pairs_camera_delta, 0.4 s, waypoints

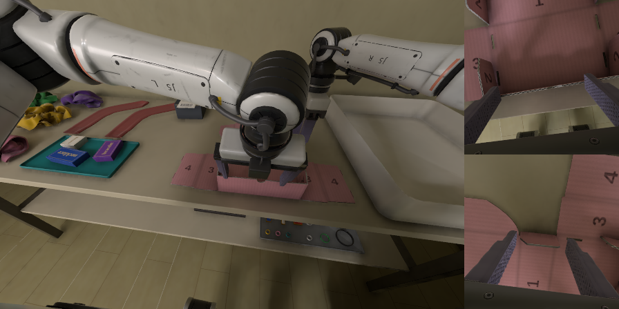R 212 -46 521, 0 74 68, -15 67 -73, 75. L 54 54 393, 4 44 90, 99 11 -10, 128. Base. Head 9 43. Camera 390, 0 -73 -68

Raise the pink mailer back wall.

R: position x=+1 y=+15 z=+17 rotation rx=+0.3 ry=+0.1 rz=+0.1 | L: position x=+0 y=+9 z=+10 rotation rx=-1.0 ry=-0.2 rz=+0.2 grip=+1 | base forward=+0 left=+0 turn_left=+0.0 | head pan=-0.1 tilt=+0.0
